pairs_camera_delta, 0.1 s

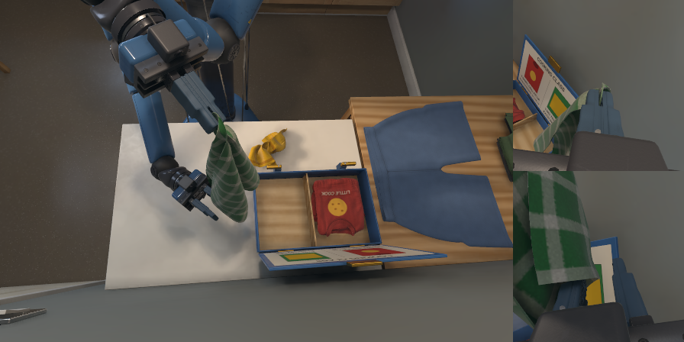R -95 94 642, 75 45 -48, -62 73 -28, 30. L -59 -67 343, 61 79 12, -67 58 -46, 2. Base. Camera 947, 7 -31 -95

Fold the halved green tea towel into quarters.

R: position x=+0 y=-2 z=-6 rotation rx=+0.1 ry=+0.0 rz=+0.1 | L: position x=+0 y=+0 z=+0 rotation rx=+0.0 ry=+0.0 rz=-0.1 grip=-2 | base forward=+0 left=+0 turn_left=+0.0
